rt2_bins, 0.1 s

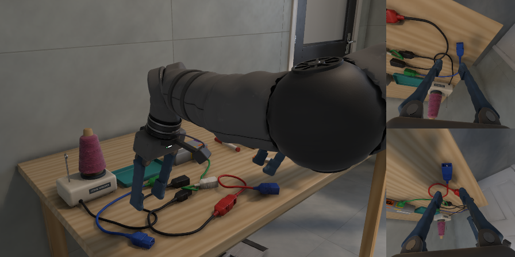R 460 0 849, 39 33 -86, -63 78 1, 47. L 645 274 859, 29 -3 -96, 24 97 5, 45. Camera 291 784 1218, 41 -85 -32, -90 -43 -2

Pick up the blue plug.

0 125 125 124 130 126 120 159 129 134 122 126 129 140 163
